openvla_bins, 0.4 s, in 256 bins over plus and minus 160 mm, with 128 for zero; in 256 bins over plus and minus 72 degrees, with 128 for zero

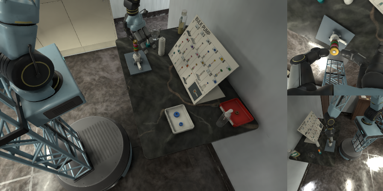R -47 -316 966, 4 55 84, 68 60 -42, 31, tips 0 -29 158, 30 125 157, 0 26 160, -30 125 157. Camera 1551, -4 -55 -83

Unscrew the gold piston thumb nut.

127 127 127 132 172 196 53 128 128 128 128 128 128 128 128 128 128 128 128
